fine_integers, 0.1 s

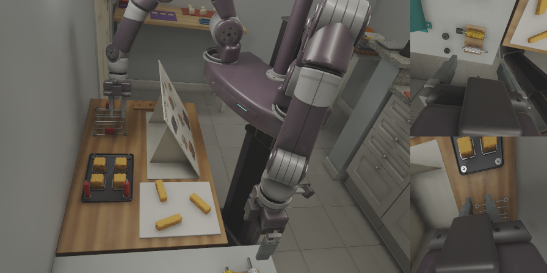R 420 -277 137, 13 29 -95, 91 -41 0, 32. L 344 404 227, -1 0 -100, -40 -92 1, 94. Base. Camera 753 642 822, -51 -61 -61, -83 54 15
42035,-27715,13725,-24704,-15911,-4005,3188,34388,40372,22664,30696,-6455,-102,9400,0,0,0

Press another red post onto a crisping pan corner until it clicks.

38524,-31932,13659,-24731,-15921,-3876,3188,34397,40383,22662,30703,-6457,-101,9400,-1,4,1
